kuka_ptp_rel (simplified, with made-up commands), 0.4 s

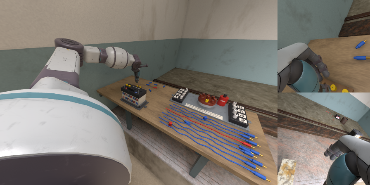R joints 115 39 -44 99 57 -106 42, 805 -214 359, 0 0 -100, 100 -1 0, 119, tips 21 -14 152, 30 130 154, 6 130 155. L joints 71 106 -55 85 68 -59 72, 489 952 90, -1 -1 -100, -25 -97 1, 17, tips 21 -39 153, 34 -76 154, 9 -76 154. Torso joints 344. Base. Head 70 31. Camera 193 85 496, 29 80 -52, 94 -34 0

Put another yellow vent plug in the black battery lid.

R: PTP_REL {A1 0.02, A2 -0.07, A3 -0.05, A4 -0.05, A5 -0.04, A6 -0.01, A7 0.01}
L: PTP_REL {A1 -0.50, A2 -0.75, A3 -0.92, A4 -0.70, A5 -0.36, A6 1.63, A7 0.17}
L: GRIP(16.4)
